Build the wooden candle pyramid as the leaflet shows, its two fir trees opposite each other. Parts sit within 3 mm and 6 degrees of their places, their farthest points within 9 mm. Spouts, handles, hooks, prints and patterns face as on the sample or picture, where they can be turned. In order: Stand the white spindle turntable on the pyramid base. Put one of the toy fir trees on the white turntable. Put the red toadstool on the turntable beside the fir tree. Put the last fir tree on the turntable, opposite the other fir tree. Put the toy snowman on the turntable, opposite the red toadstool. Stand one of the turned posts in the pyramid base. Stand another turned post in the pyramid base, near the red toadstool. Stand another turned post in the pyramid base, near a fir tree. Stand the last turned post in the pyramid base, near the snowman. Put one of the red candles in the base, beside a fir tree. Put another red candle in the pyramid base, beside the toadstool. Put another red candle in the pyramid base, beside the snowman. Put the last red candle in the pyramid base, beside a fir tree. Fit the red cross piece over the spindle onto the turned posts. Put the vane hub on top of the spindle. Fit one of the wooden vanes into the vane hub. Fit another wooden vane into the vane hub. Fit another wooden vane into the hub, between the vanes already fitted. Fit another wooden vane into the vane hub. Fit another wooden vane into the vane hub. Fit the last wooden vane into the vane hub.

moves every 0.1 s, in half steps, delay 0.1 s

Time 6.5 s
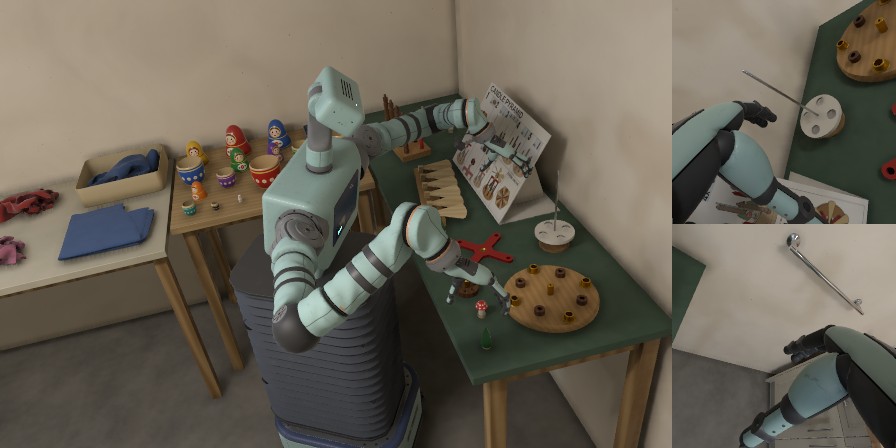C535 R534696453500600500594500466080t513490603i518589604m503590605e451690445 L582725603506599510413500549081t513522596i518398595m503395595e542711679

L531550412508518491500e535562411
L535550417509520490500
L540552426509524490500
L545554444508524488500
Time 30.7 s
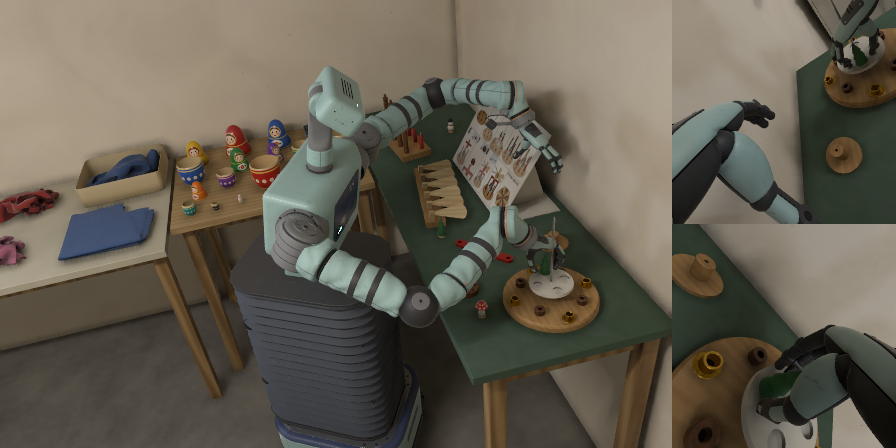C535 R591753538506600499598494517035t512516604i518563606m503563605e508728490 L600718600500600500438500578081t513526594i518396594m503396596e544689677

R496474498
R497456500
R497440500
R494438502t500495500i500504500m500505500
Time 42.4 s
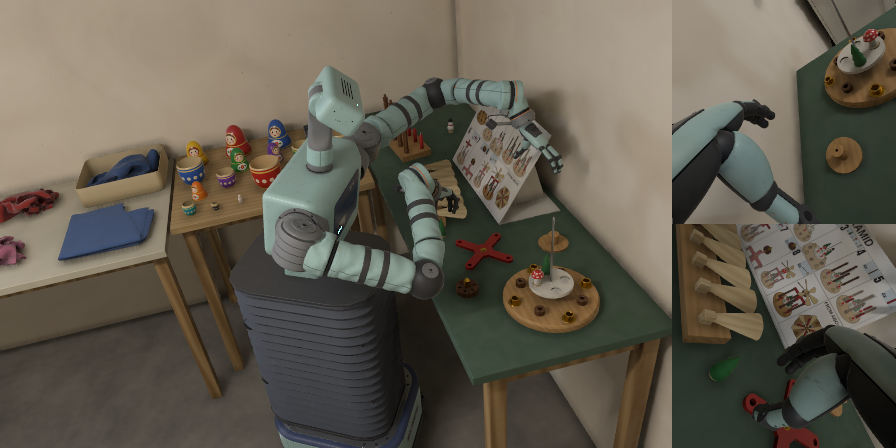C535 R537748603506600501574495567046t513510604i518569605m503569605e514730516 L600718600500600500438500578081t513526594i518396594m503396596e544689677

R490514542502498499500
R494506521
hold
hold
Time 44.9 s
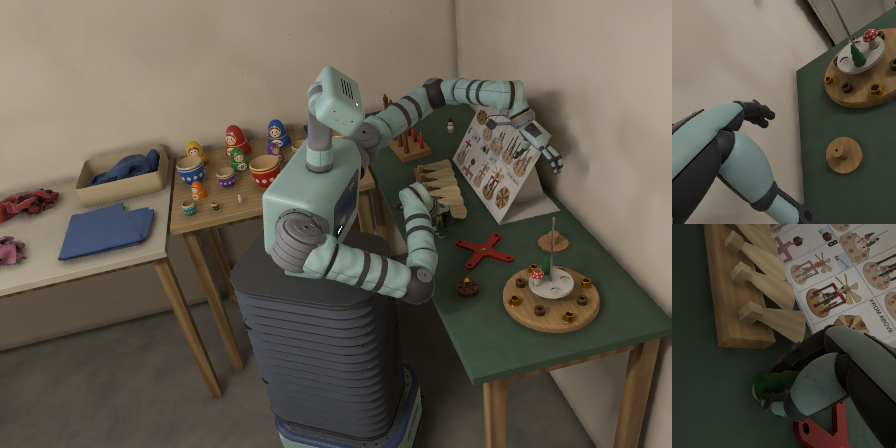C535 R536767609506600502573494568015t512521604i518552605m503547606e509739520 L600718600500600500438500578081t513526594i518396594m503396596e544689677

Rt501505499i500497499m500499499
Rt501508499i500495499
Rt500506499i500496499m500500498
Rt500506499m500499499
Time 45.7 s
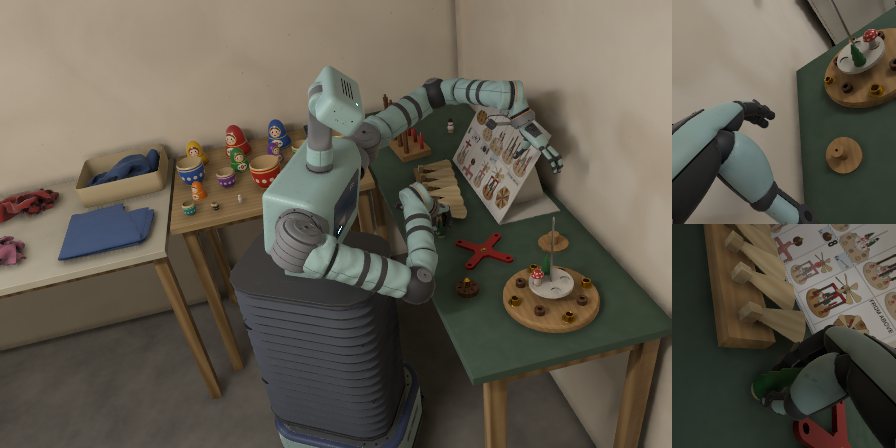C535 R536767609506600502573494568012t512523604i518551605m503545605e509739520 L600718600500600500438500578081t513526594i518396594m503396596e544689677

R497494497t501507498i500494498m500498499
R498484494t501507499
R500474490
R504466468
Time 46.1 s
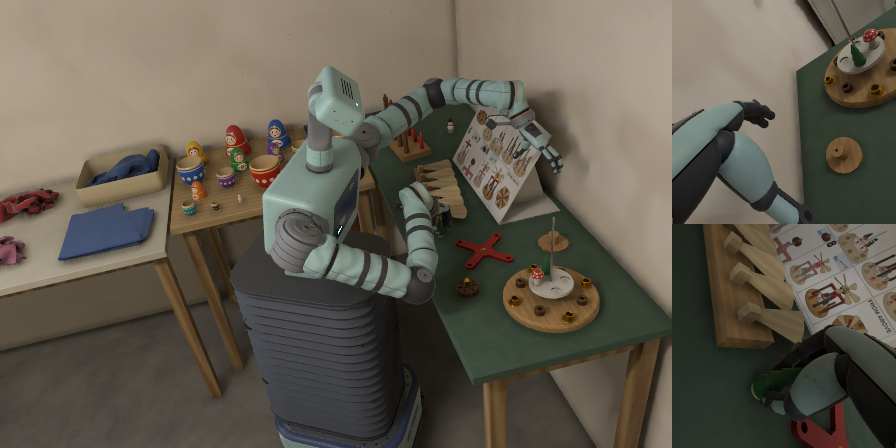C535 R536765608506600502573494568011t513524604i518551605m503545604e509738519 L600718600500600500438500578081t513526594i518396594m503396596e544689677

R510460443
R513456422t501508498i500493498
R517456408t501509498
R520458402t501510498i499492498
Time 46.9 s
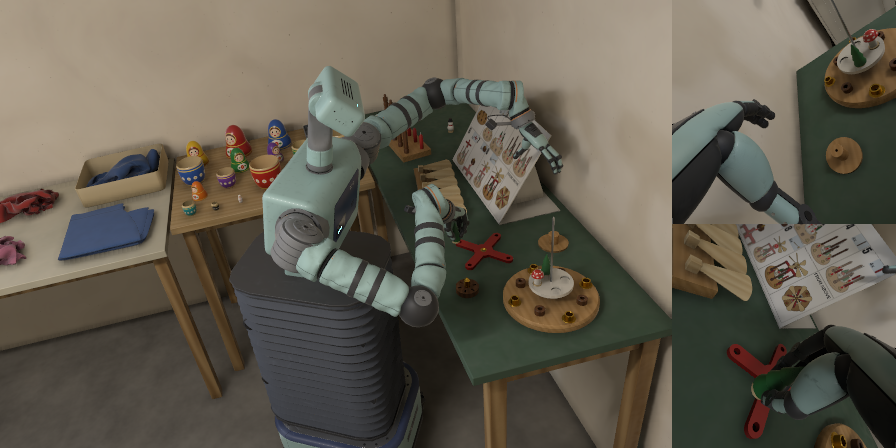C535 R545749574506600502573494568010t512524604i518551606m503545604e505729487 L600718600500600500438500578081t513526594i518396594m503396596e544689677

R532470401498504501500e469484437
R536472402500508500500
R539474403500512500500
R540476404500512500500
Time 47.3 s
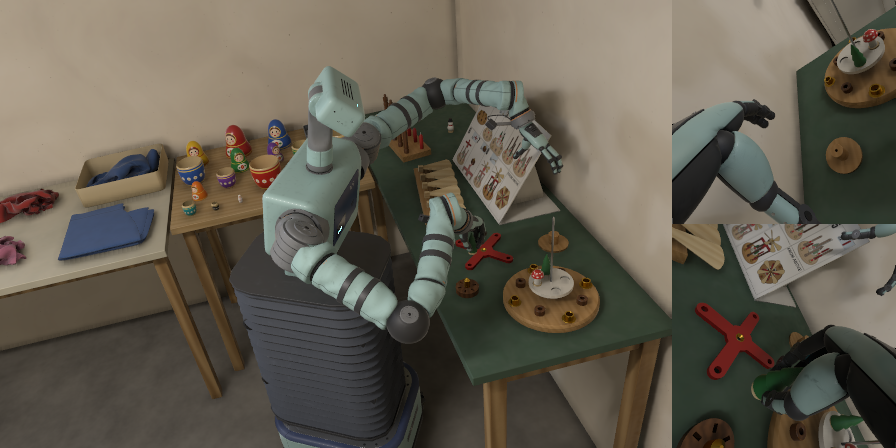C535 R553743552506600502576494565010t512524604i518551605m503545604e498725473 L600718600500600500438500578081t513526594i518396594m503396596e544689677

R544478406500512500500
R551482408499514498500
R556486411499514498500
R563490416499516498500e500496497
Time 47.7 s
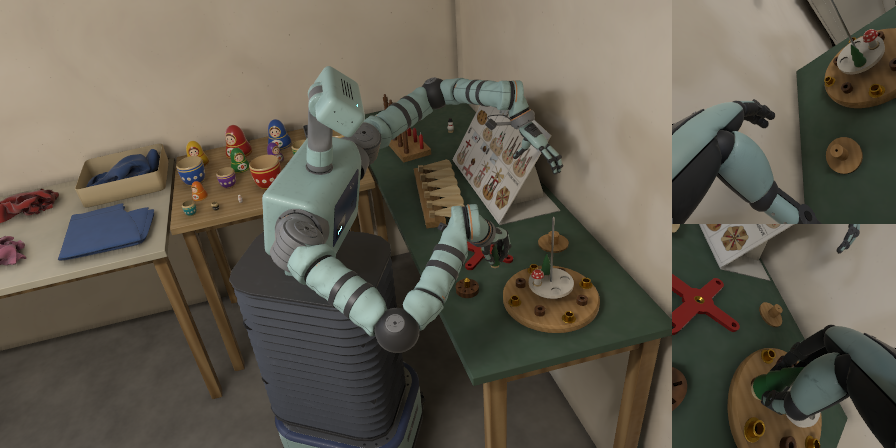C535 R564739531506600502582494557010t512524604i518551605m503545604e494722467 L600718600501600500438500578081t513526594i518396594m503396596e544689677

R571496423499518498500e512498511
R579508439500518500500
R583518459499518498500
R576534491499514498500t502510498i499491497m501499501
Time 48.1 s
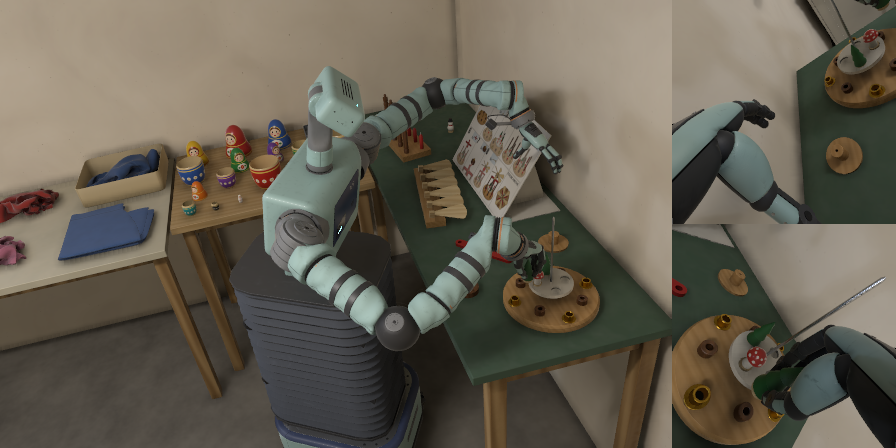C535 R581740516506600502588494546010t512524604i518551605m503545604e498721471 L600718600501600500438500578081t513526594i518396594m503396596e544689677

R563542520499508498500
R543538530
R520524527497502497500
R504510517
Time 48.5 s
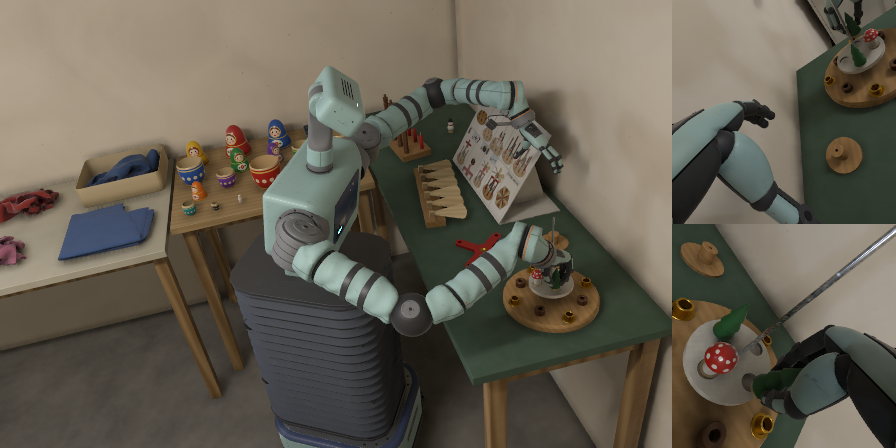C535 R593749519505600501591495542011t513524604i518551605m504545606e504723480 L601718600500600500438500578081t513526594i518396594m503396596e544689677

R499502506t502509498i499492497
Rt501507498i499493497m500500499
hold
Ri500493498
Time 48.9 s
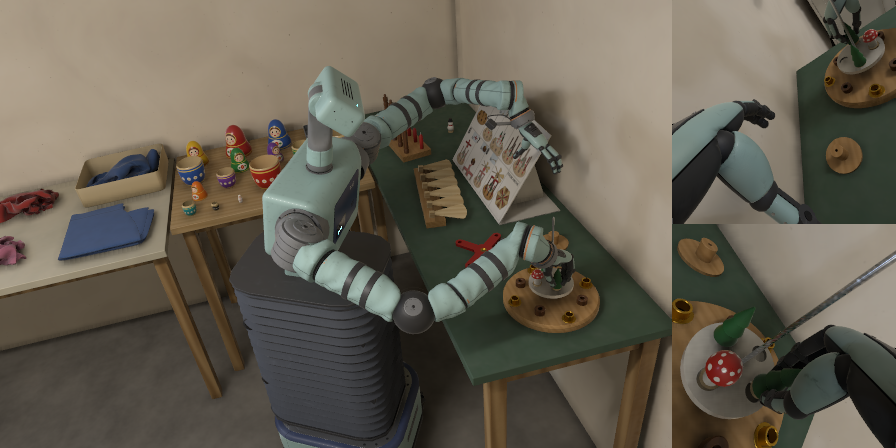C535 R594750520506600500591494541011t513524604i517551605m504545606e505723481 L600718600501600500438500578081t513526594i518396594m503396596e544689677

hold
hold
R496496501
hold
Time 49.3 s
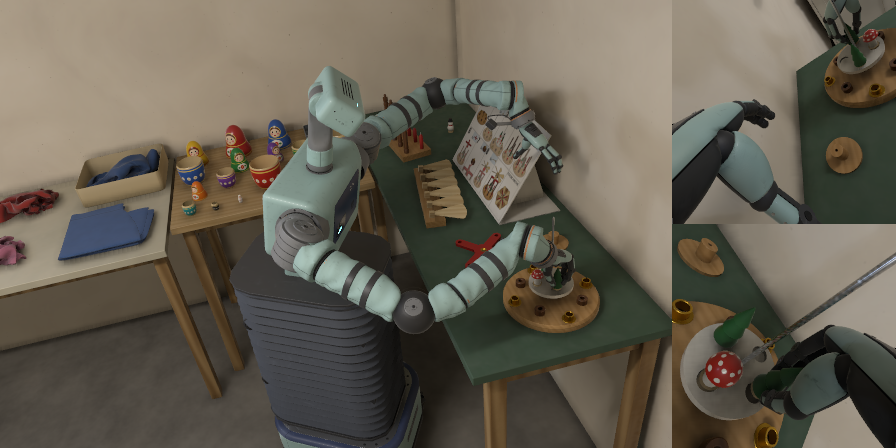C535 R594750521506600500591494541011t513524604i518551605m504545605e505723481 L600718600500600500438500578081t513526594i518396594m503396596e544689677

hold
hold
R497500497
R496504495
R495504497
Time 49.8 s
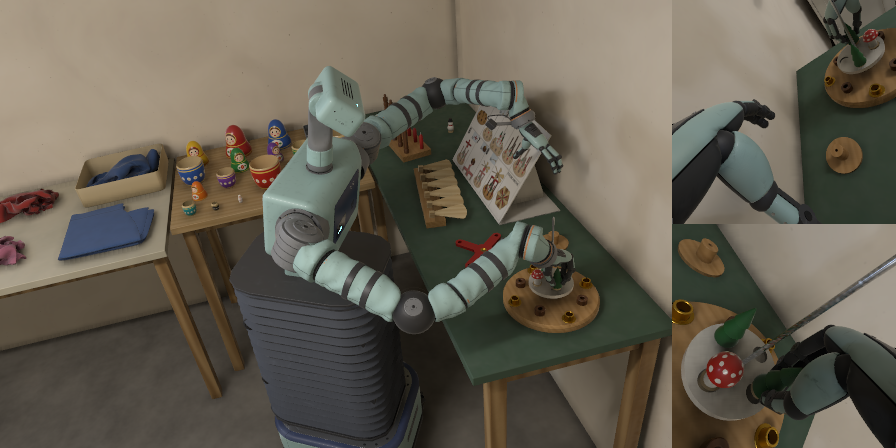C535 R594750520506600500591494541011t513524604i518551605m504545605e505724481 L600718600500600500438500578081t513526594i518396594m503396596e544689677

R496502498
R497504500
R497506500
R496504498
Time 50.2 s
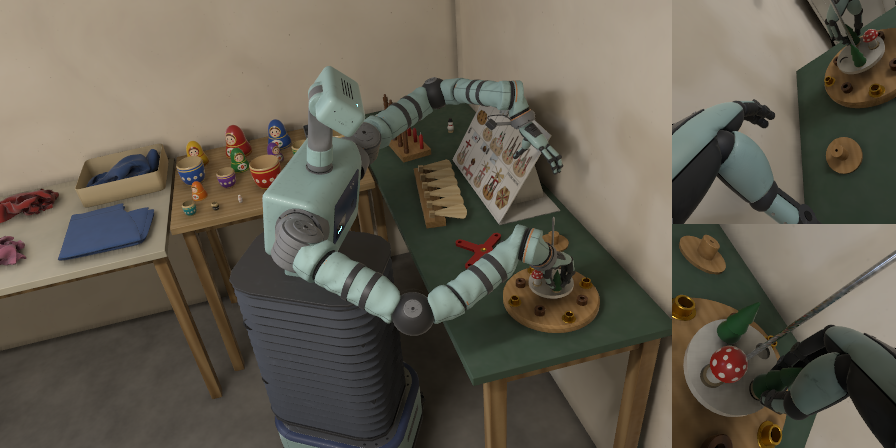C535 R594752520507600500591494541011t513524604i518551605m504545605e504725481 L600718600500600500438500578081t513526594i518396594m503396596e544689677

R496502498
hold
hold
hold
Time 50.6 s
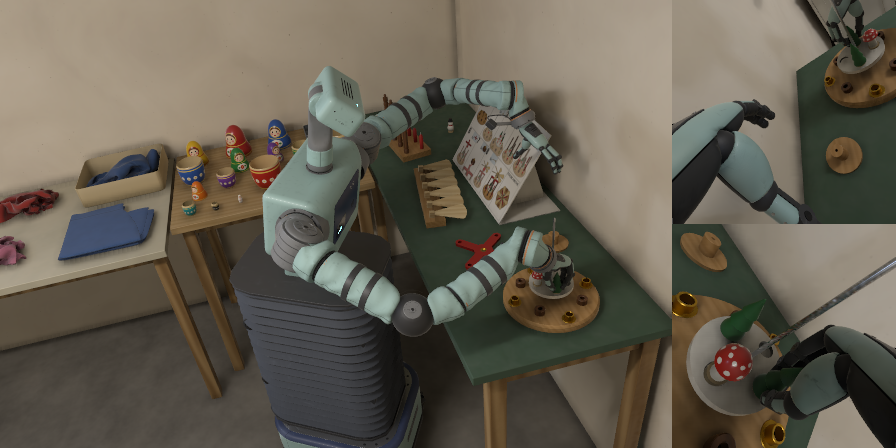C535 R594753520507600500591494541011t513524604i518551605m504545605e504725481 L600718600500600500438500578081t513526594i518396594m503396596e544689677

Rt501504499i500496499
Rt499500500i500499500
Rt500499500i500501500m500501500
Rt500498500i500502500m500502500
Rt500498500i500503500m500503500
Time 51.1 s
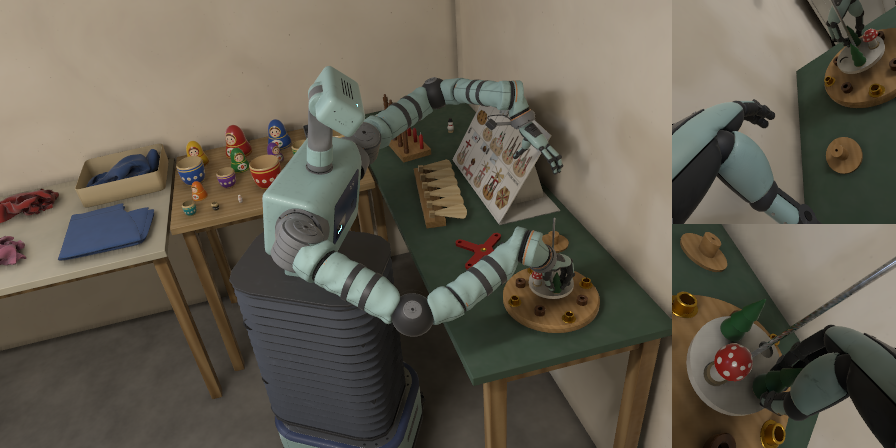C535 R594753520506600500591494541014t513522604i518552606m504546605e504725481 L600718600500600500438500578081t513526594i518396594m503396596e544689677

Rt500497500i500503500m500504500
Rt500492500i500508500m500513500
Ri500509500m500513500
Rt500496500m500512500
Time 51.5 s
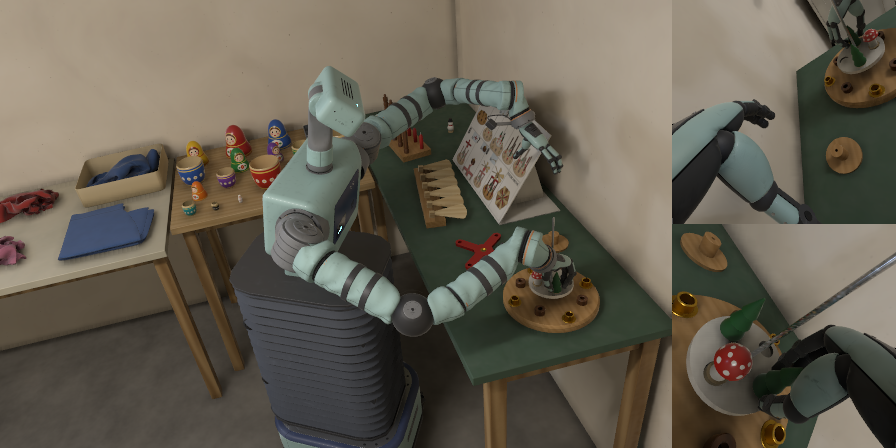C535 R594753520506600500591494541029t513516604i518559606m504557605e504725481 L600718600500600500438500578081t513526594i518396594m503396596e544689677

hold
hold
hold
R497488500 L491494505500498500500t500495503i500504503m500505504
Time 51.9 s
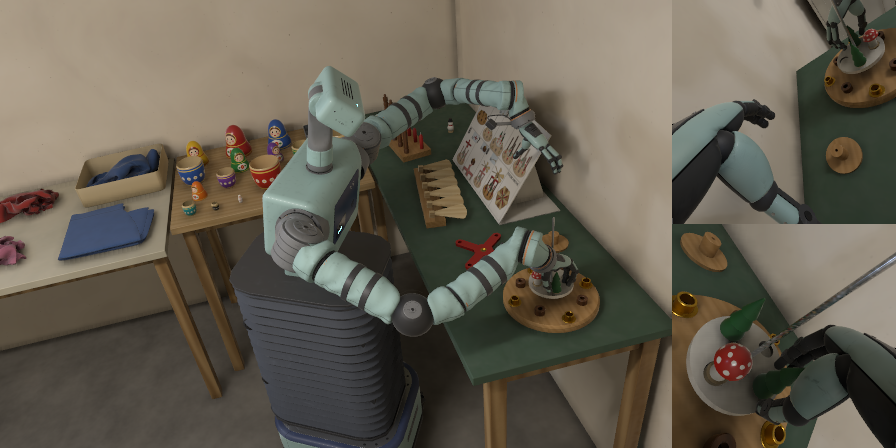C535 R594753520506600500591494541035t512515604i518563606m504563605e504725481 L600718600500600500438500578081t513526594i518396594m503396596e544689677

R497470500 L480490517500494500500t500489507i500510507m500511507
R497450500 L469486531500482500500t500489507i500510507m500512508
R497434500 L459482547500466500500t500492505i500511507m500512506
R492436494 L456482557500454497500t500495502i500511505m500512503
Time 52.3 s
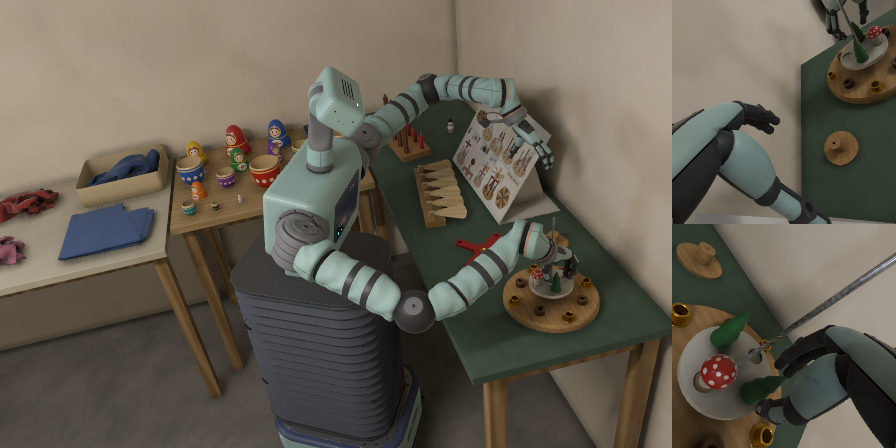C535 R594744520506600500591494541035t512515604i518563606m504563605e505720480 L595716607501600500427500569081t513515601i518406602m504408604e537685684

R489448483 L459484560500448497500t500497502i500513504m500512502
R476460465501500502500 L463488565502444499500t500493503i500511502m500511501
R460468440 L467490569502444499500t500489502i500509500m500512500
R446476423500500503500 L467490577502444499500t500488502i500510500m500511500
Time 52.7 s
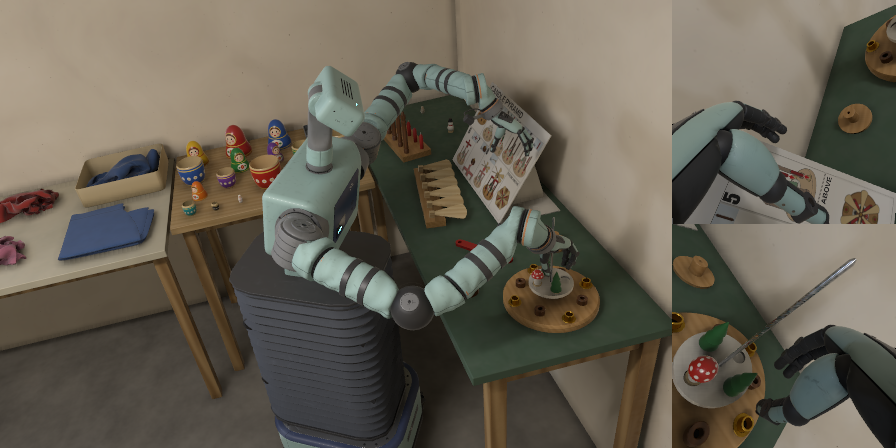C535 R589735513506600500591494541035t512515604i518563606m504563605e502716474 L587714622503600501406502534074t513508604i518420605m504422606e523677692

R434484414 L465492586502444499500t500490501i500512500m500511500
R428494414501500504500 L466494593503444500500t500489500i500506500m500505500
R425504416 L468494599503444500500t500489500i500505500m500504500
R427510418499500506500 L472498604503446500500t500490500i500503500
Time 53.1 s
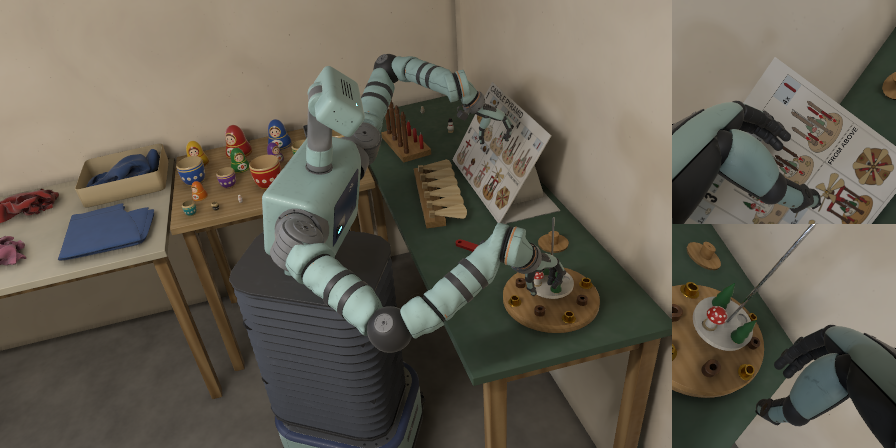C535 R574734494504600500591496541035t512515604i518563606m504563605e488717460 L580713642503600503400503492051t513494605i518430605m504431606e507670697

R427512418499500506500 L474502607503448500500t500499500i500505500m500503499e438482507
R431512420499500506500 L476504609503450500500t500500499i500502500m500501500e444484505
R437512425 L479504609503450500500t500500499e452484501
R448508437501500504500 L480506608503452500500t500494500i500502500m500502500
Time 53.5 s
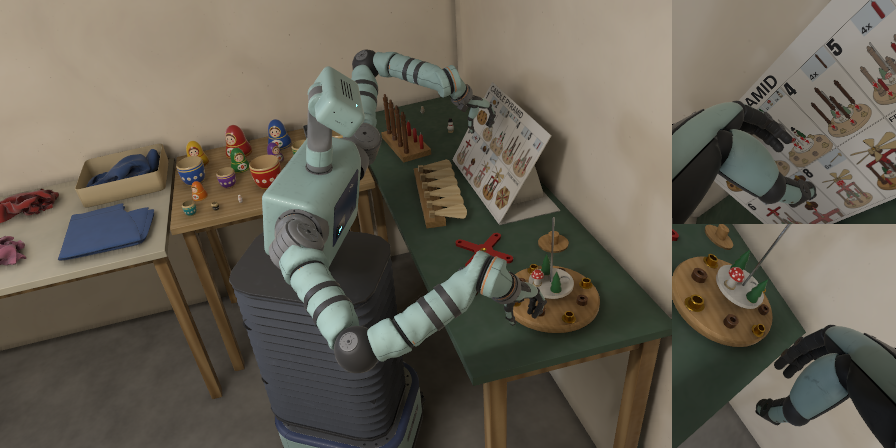C535 R560736477501600500591499541035t512515604i518563606m504563605e471717451 L575714665502600505411504455045t513491604i518434605m504433605e493666698

R461508457 L483508608504454502500t500498500i500499500m499500500
R477504475 L484510609504454502500t500498500m500499500
L487514610503454500500i500499500m500499500e486492496
L487516610503456500500e496498498
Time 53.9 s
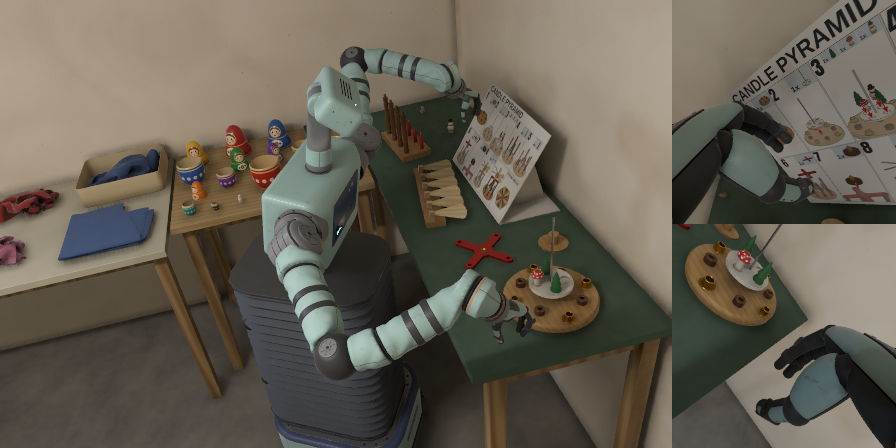C535 R554738471500600501591500541035t512515604i518563606m504563605e465716449 L571717689500600506432504427042t513488604i518433605m503433605e486663697

L487518610504456502500e504498499
L489520608504456502500
L490522607503456500500
R499498498 L492524606503456500500
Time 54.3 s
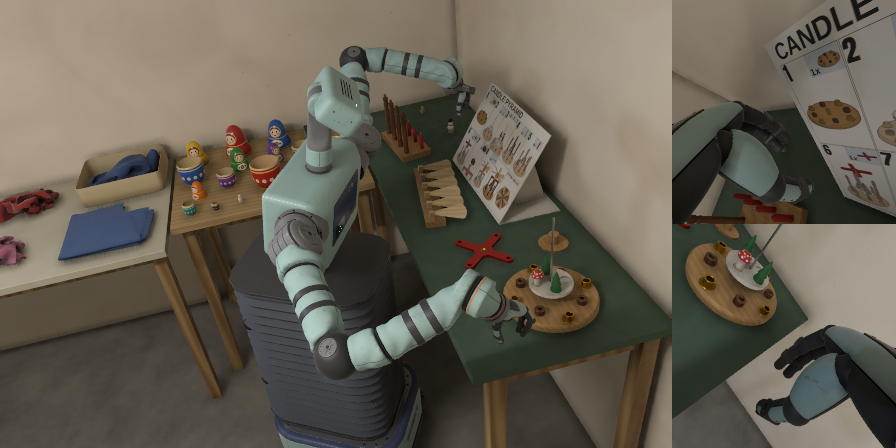C535 R554738471500600500591500541035t512515604i518563606m504563605e465716449 L569722712497600507459505409042t513488604i518433605m503433605e487662696

L492528606504456502500
L493532604504460502500
L493534604503466500500
L495538603503476500500
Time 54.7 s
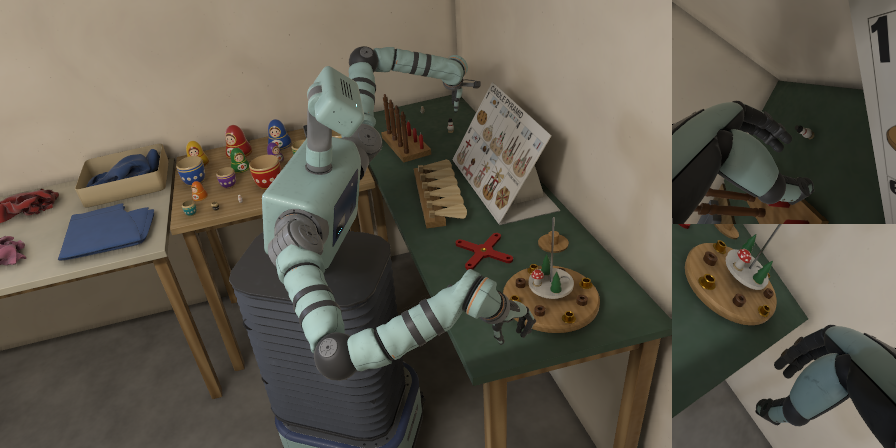C535 R555738471500600500591500541035t512515604i518563606m504563605e465716449 L568729735494600507488506401042t513488604i518433605m503433605e496665697

L495544600503486500500
L495548598503492500500
L496552595
L498556588
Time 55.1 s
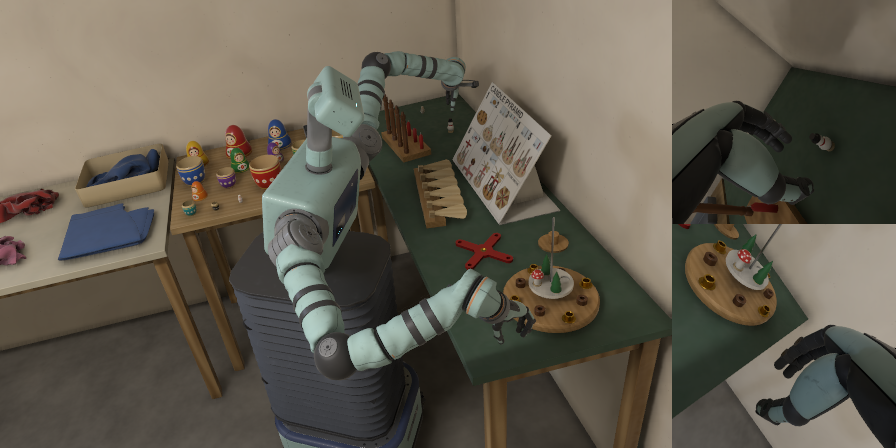C535 R554738471500600500591500541035t512515604i518563606m504563605e465716449 L567740757493600506496506400042t513488604i518433605m503433605e505672698

L497558578
L497552562
L496538542502502499500
L496520524
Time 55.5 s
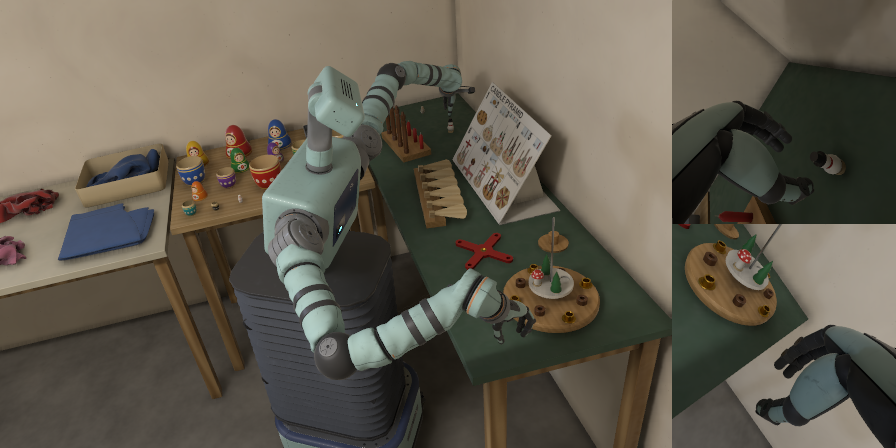C535 R555738471500600500591500541035t512515604i518563606m504563605e465716449 L566751770493600506496506400042t513488604i518433605m503433605e514682698

L499506508
hold
hold
hold
hold
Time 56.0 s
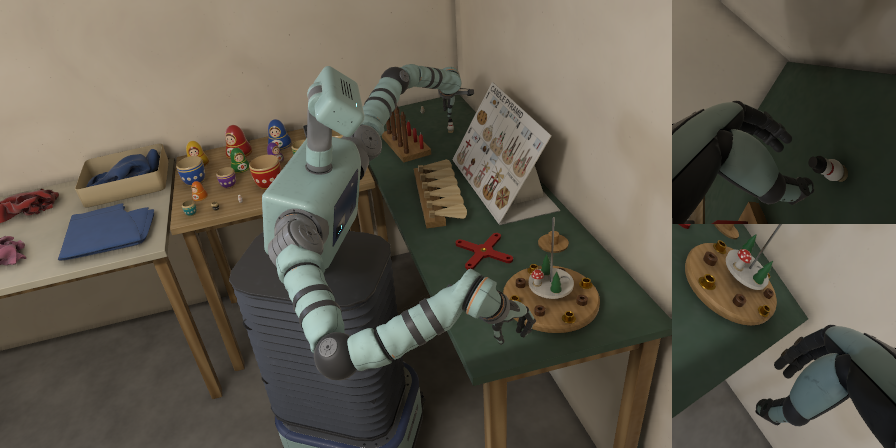C535 R554738471500600500591500541035t512515604i518563606m504563605e465716449 L566752772493600507496507400042t513488604i518433605m503433605e516684698

hold
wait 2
L502508499t500495500i500505500m500505500
L506522498
R499498498 L504536499i500505500m500505500
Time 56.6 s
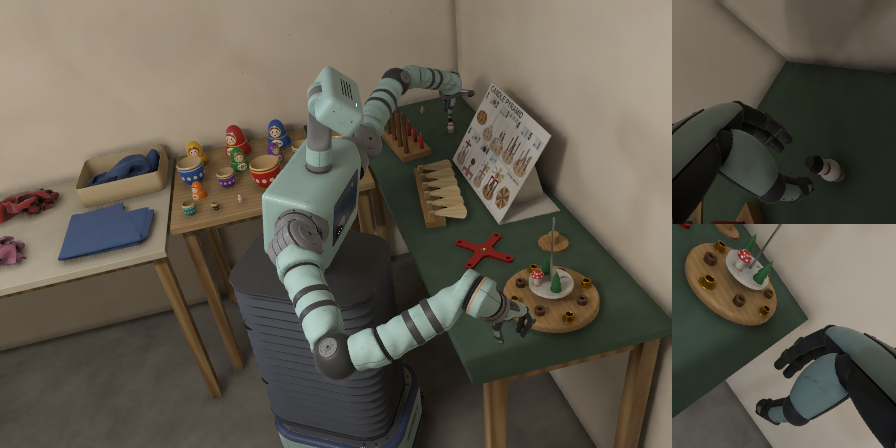C535 R554738471500600500591500541035t512515604i518563606m504563605e465716449 L567754771493600507496507400038t513486604i518436605m503436605e516685698

L500542500t500496500i500505500m500505500
L499536498
L497526500t500500501i500501500m500501500
R496498498 L497512500t500495499i500503499m500502499
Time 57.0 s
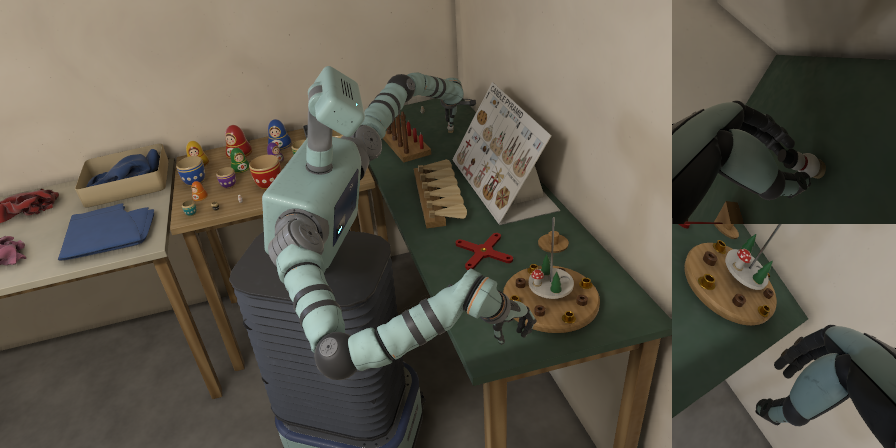C535 R555738471500600500591500541035t512515604i518563606m504563605e465716449 L568764772493600507496507400028t513482604i518441605m503441605e520691698

Lt500501500i500501500m500501500
Lt500496500i500503500m500502500
Lt500499500i500500501
Lt500496500i500504500m500505500
Lt500496500i500505500m500505500
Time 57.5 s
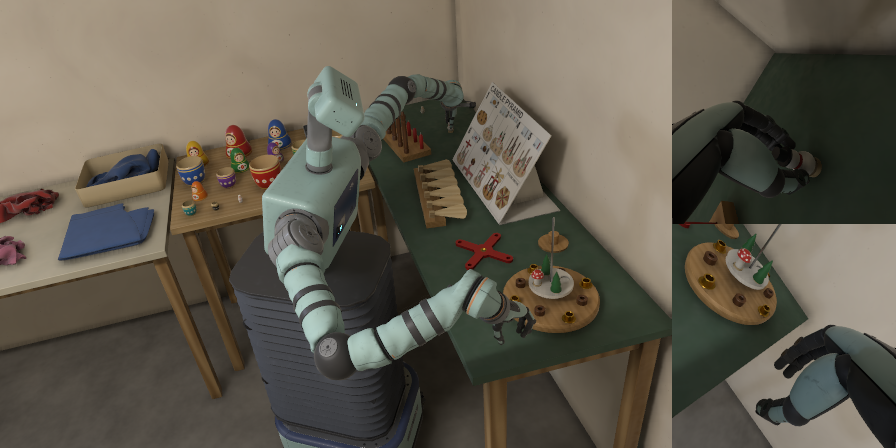C535 R555738471500600500591500541035t512515604i518563606m504563605e465716449 L568764772493600507496507400023t513479604i518443606m504443605e520692697

Lt500496500i500506500m500505500
Lt500496500i500505500m500505500
Lt500496500i500506500m500505500
Li500506500m500505500
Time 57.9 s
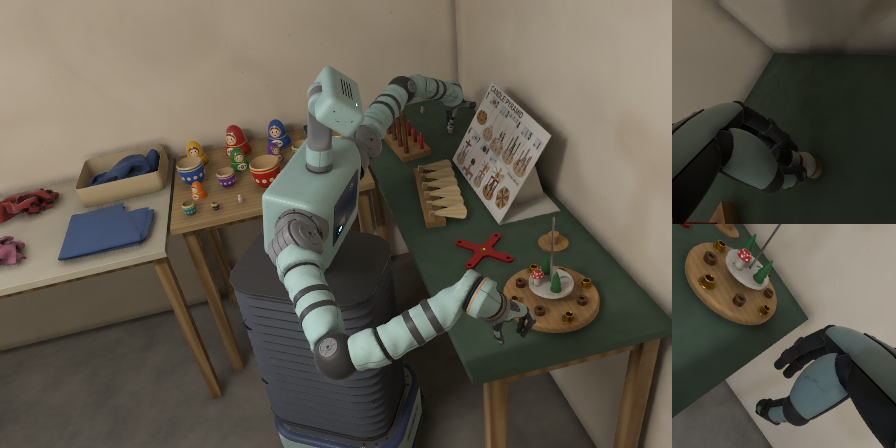C535 R555738471500600500591500541035t512515604i518563606m504563605e465716449 L568764772493600507496507400012t513475604i518450606m504450605e520692697

Lt500501500i500501500m500505500
Lm500505500
Lt500496499i500505498m500500499
Lt500490498i499508498m500500499
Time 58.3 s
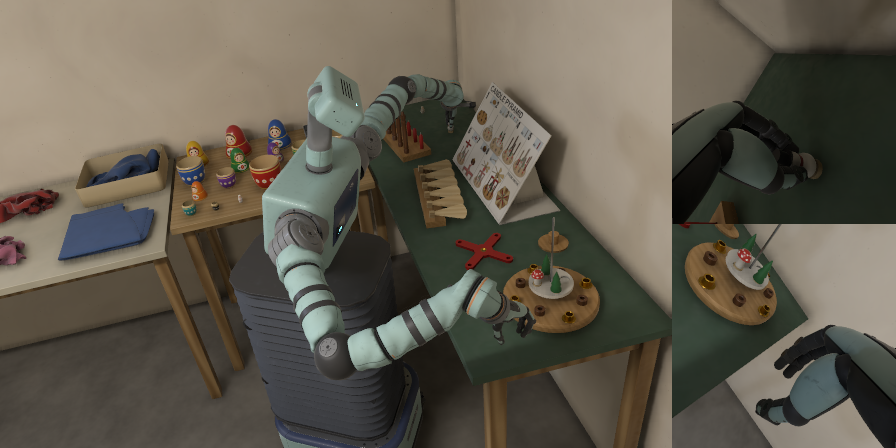C535 R555738471500600500591500541035t512515604i518563606m504563605e465716449 L568764772493600507496507400010t513476605i518451606m503454606e520692697

Lt500489498
Lt501491498m500501499
Lm500502499
hold
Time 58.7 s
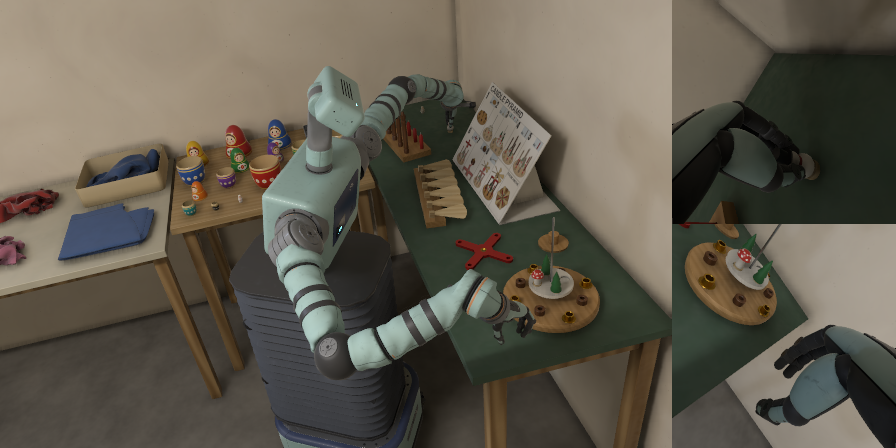C535 R555738471500600500591500541035t512515604i518563606m504563605e465716449 L568764772493600507496507400008t512473605i517452606m503453605e520692697

Li500508497
hold
L497494497t502491497
L497480497
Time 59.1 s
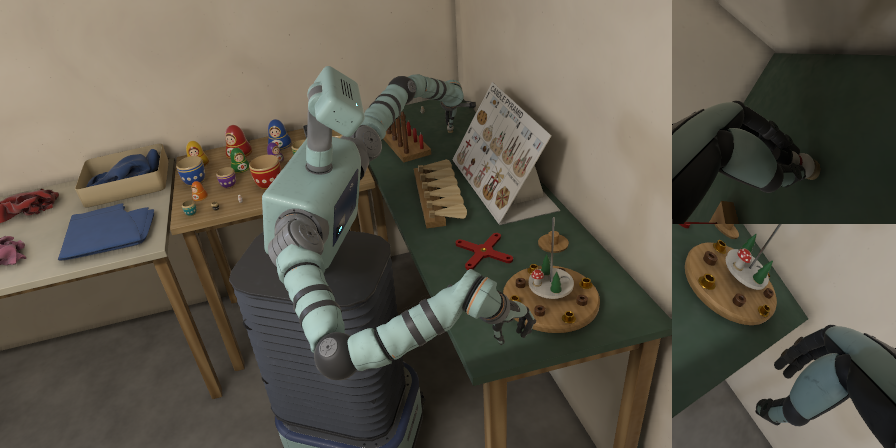C535 R555738471500600500591500541035t512515604i518563606m504563605e465716449 L568764771493600507496507400008t512474605i518453606m503453605e520692698

L498462491500502500500t502490497
L499444470500508500500
L499430446500516500500i499508497
L501424429500524500500t502489497
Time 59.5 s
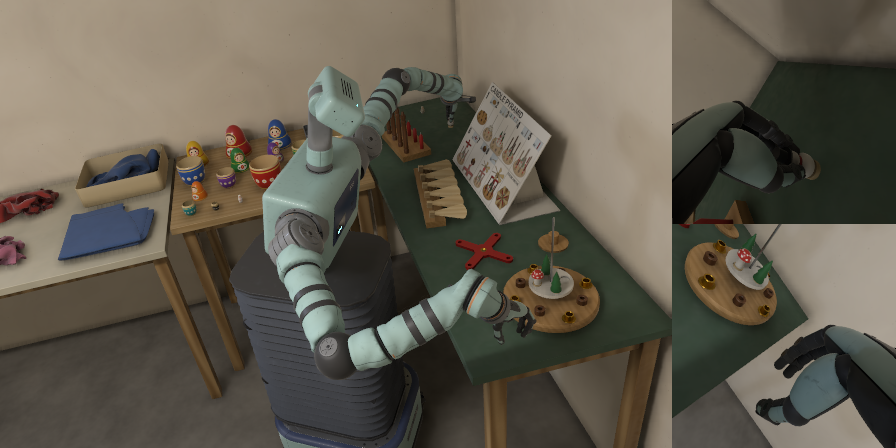C535 R555738471500600500591500541035t512515604i518563606m504563605e465716449 L568754765493599508489507401008t512473604i518453606m503453605e513680698

L502426418498530501500i499509497e430438503
L504432411497536500500t503489497e429450502
L506438410497538500500e433460498
L506442407498538501500
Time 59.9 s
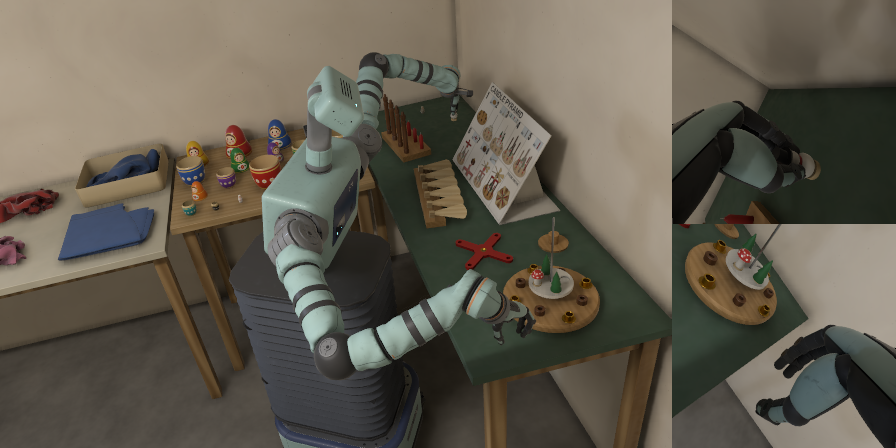C535 R554738471500600500591500541035t512515604i518563606m504563605e465716449 L569739747496599509465507407008t513473604i518452606m503453605e497668698

L509446404498538501500
L511448400497536500500
L511452400497536500500
L511456400497534500500
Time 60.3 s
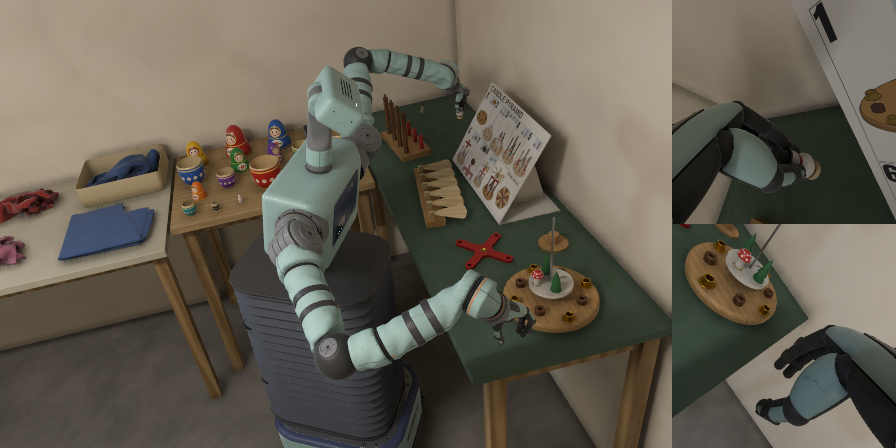C535 R555738471500600500591500541035t512515604i518563606m504563605e465716449 L572730729498599510443507418008t513473604i518452606m503454605e489664697

L511460397498534501500e482498500
L514464395498534501500
L517468395497534500500
L515472396497532500500
